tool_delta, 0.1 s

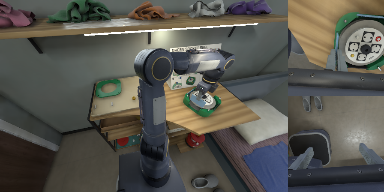R 420 467 -350, 0 100 0, 20 0 -98, 110. L 316 411 368, 2 100 -3, 79 0 62, 3. Base. Head 78 47. Camera 1309, 0 73 68, 100 0 0

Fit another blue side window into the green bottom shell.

R500500500500500500500 L501500511500497500497 B500500500 E500500
